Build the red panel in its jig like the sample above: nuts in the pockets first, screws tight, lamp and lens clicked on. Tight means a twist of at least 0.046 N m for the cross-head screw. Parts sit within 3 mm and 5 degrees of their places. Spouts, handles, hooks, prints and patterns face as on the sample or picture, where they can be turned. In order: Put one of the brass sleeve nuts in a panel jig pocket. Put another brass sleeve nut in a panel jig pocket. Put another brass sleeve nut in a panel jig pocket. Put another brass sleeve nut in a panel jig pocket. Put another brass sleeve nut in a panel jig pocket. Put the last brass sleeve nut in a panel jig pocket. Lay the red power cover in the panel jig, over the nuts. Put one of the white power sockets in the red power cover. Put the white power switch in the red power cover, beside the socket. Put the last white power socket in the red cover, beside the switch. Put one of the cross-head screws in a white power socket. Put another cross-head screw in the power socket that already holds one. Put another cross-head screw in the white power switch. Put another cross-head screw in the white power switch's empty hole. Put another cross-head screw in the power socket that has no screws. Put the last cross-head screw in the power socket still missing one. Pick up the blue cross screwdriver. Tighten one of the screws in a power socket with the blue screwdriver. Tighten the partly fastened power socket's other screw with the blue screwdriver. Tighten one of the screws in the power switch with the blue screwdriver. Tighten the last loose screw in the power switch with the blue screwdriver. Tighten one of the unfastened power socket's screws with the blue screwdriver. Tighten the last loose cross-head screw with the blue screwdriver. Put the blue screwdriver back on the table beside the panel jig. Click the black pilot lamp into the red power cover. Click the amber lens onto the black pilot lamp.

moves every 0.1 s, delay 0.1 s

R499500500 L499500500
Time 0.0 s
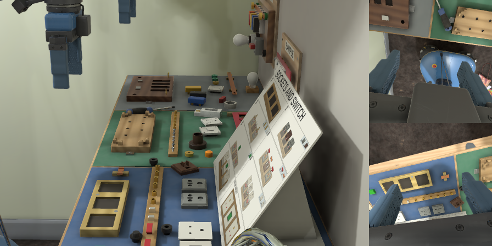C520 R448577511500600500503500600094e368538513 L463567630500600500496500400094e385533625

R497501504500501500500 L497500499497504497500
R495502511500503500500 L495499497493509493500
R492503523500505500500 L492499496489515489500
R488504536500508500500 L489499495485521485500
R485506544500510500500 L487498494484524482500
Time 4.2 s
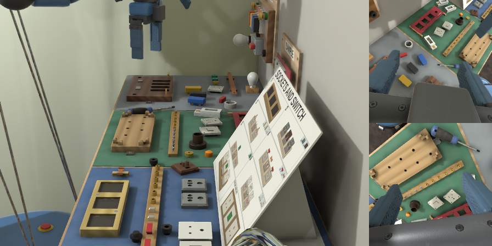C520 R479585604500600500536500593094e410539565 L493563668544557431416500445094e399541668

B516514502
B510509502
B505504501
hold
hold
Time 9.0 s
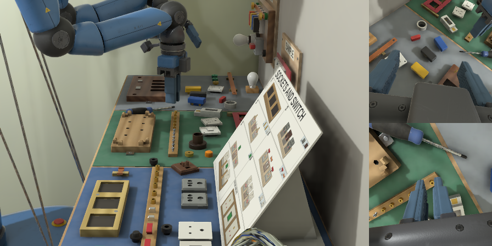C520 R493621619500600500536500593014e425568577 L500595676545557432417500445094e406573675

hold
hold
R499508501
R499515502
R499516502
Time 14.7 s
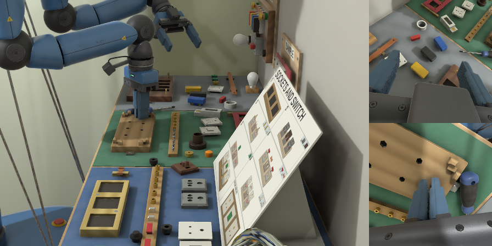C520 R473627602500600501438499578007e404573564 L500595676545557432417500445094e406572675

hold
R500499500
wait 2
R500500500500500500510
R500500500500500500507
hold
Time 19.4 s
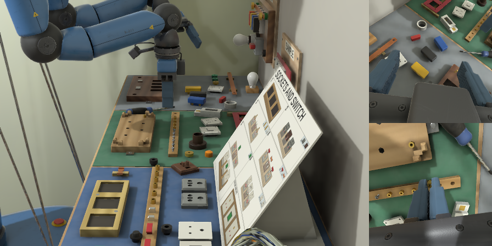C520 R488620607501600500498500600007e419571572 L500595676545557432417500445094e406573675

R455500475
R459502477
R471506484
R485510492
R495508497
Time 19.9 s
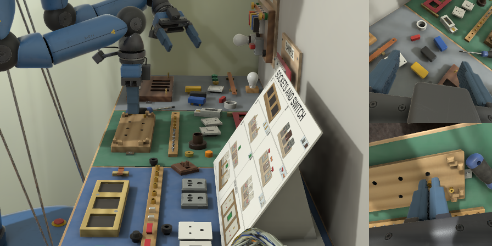C520 R468622595500600500498500600007e398573560 L500595676545557432417500445094e406573675

hold
hold
hold
R500504500
R499508500
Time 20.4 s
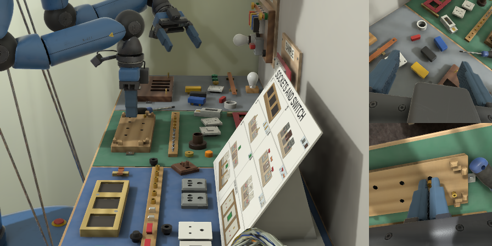C520 R468623595500600500498500600007e396573560 L500595676545557432417500445094e406573675

R499508500
R500506500
R500505500
R500504500
R500501500
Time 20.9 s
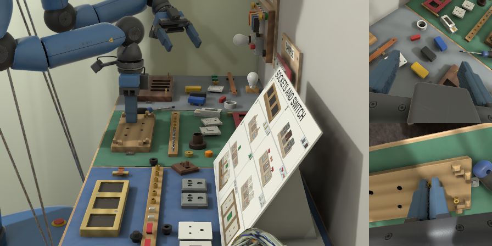C520 R468627595500600500498500600007e396573560 L500595676545557432417500445094e406573675

R500500500
hold
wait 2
R500499500500500500510
R500499500500500500507
hold
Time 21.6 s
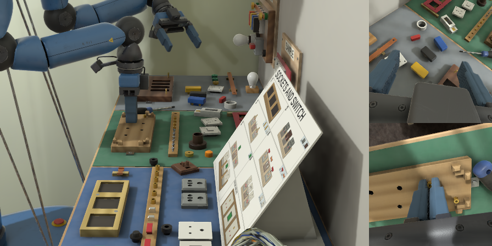C520 R468627595500600500498500600007e396573560 L500595676545557432417500445094e406573675

R500500500
hold
hold
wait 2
R500490500
R502482501
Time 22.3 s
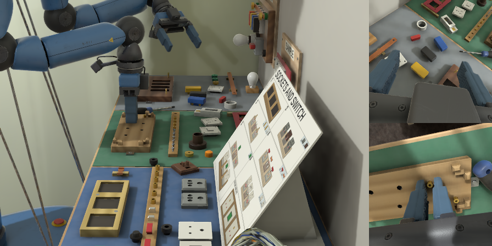C520 R468627595500600500498500600014e396573560 L500595676545557432417500445094e406573675

R516484506
R530491511
R539496513
R542499514
R542499514
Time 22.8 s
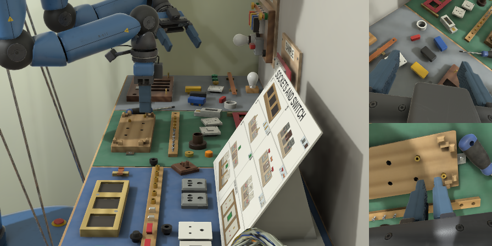C520 R479621599500600500498500600014e407573565 L500595676545557432417500445094e406573675

R538499513
R527499510
R516500506
R508500503
hold
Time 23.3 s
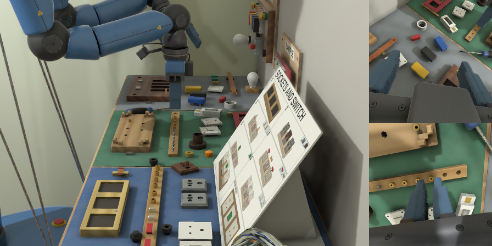C520 R496621605500600500498500600014e424569572 L500595676545557432417500445094e406573675

hold
hold
R499504500
R499509500
R499514500
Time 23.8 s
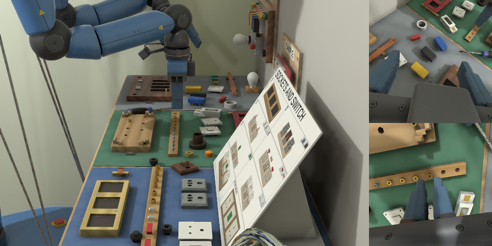C520 R497621606500600500498500600014e424569573 L500595676545557432417500445094e406573675

R500517499
R500514499
R500508500
hold
hold
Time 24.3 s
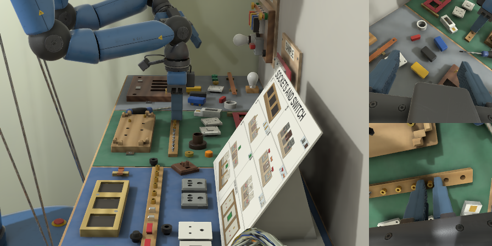C520 R497629605500600500498500600014e424569573 L500595676545557432417500445094e406573675

R500500500500500500486
hold
hold
hold
hold
hold
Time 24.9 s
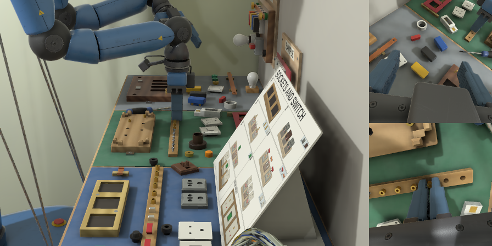C520 R497629605500600500498500600007e424569573 L500595676545557432417500445094e406573675

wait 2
R499490500
R497480498
R485480490
R471484481
R461491474
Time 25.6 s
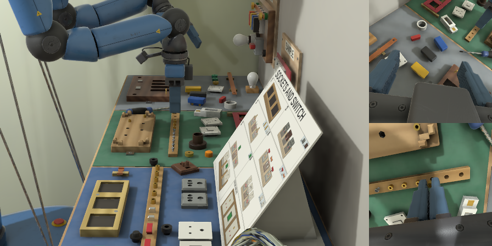C520 R494622604500600500498500600007e421570571 L501595676545557432417500445094e406572675

R458498473
R469506480
R484511489
R494508496
hold
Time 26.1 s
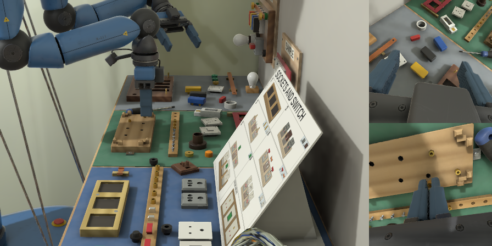C520 R477622592500600500498500600007e403573563 L500595676545557432417500445094e406573675

hold
hold
R500504500
R500508500
R500508500
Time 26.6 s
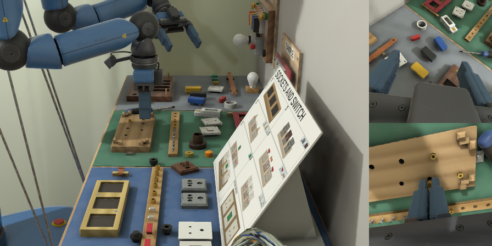C520 R477624592500600500498500600007e403573563 L500595676545557432417500445094e406573675

R500506500
R500505500
R500505500
R500504500
R500503500
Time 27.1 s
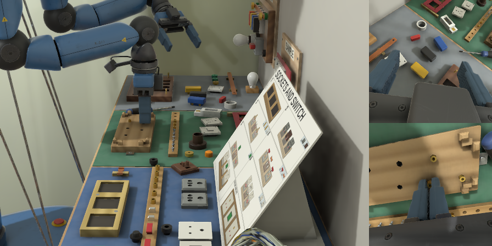C520 R477626592500600500498500600007e403573563 L500595676545557432417500445094e406572675

hold
hold
hold
R500499500500500500510
R500499500500500500507
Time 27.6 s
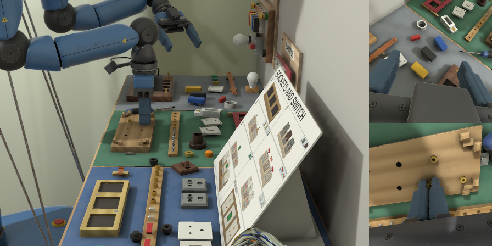C520 R477627592500600500498500600007e402573563 L500595676545557432417500445094e406573675

hold
R500500500
hold
hold
hold
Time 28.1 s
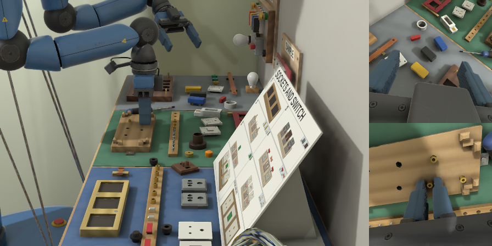C520 R477627592500600500498500600014e402573563 L500595676545557432417500445094e406573675

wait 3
R500490500
R502482501
R516484506
R531491511
R538496513
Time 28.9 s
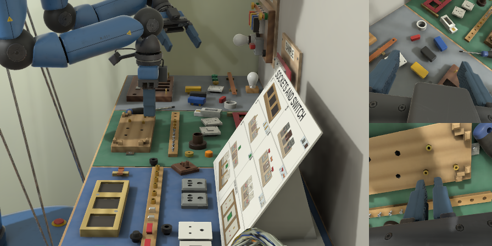C520 R482621594500600500498500600014e406573564 L500595676545557432417500445094e406573675

R538499513
R528500510
R517499506
R508499503
hold
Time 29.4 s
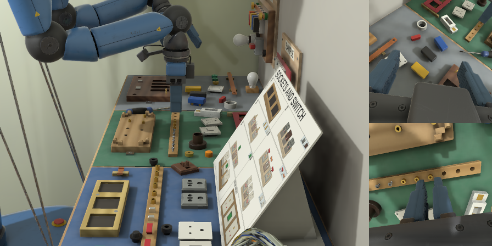C520 R497621599500600500498500600014e422570570 L500595676545557432417500445094e406573675

hold
hold
R500504500
R499509499
R499515499
R500518500
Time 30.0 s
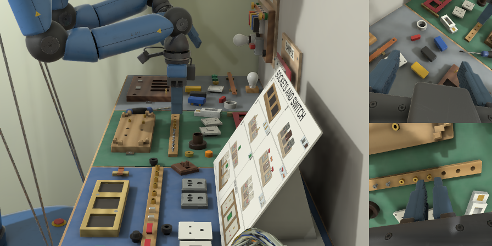C520 R497623599500600500498500600014e423570570 L500595676545557432417500445094e406573675

R500514500
R500507500
R500502500
hold
R499500500500500500486
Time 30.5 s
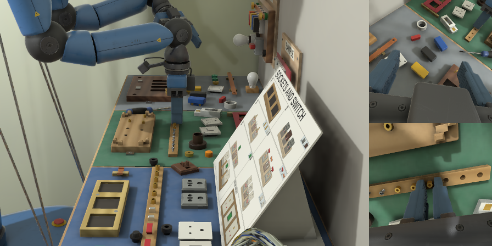C520 R497629599500600500498500600014e422570570 L500595676545557432417500445094e406573675

hold
hold
hold
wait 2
R500490500
R498481498
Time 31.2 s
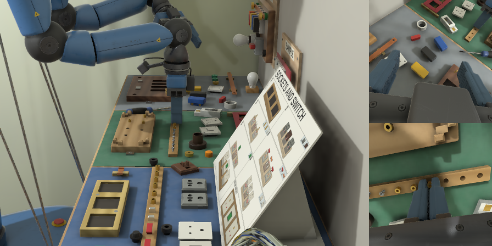C520 R497629599500600500498500600007e422570570 L500595676545557432417500445094e406573675

R486480492
R471484484
R461491479
R455497476
R455500475
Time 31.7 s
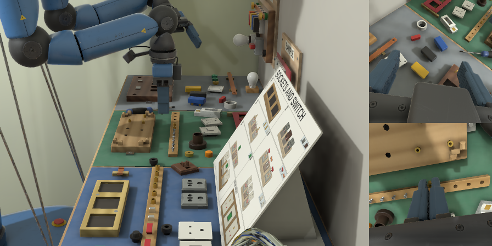C520 R486620593500600500498500600007e411572566 L500595676545557432417500445094e406573675

R459501477
R471506485
R485510492
R495508497
hold
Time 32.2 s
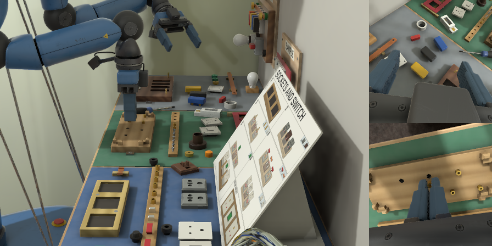C520 R468622583500600500498500600007e392573559 L500595676545557432417500445094e406573675

hold
hold
R499504500
R499508500
R500507500
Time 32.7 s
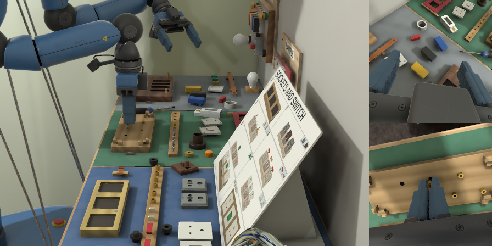C520 R468624582500600500498500600007e392573559 L500595676545557432417500445094e406573675

R500505500
R500505500
R500505500
R500502500
R500500500
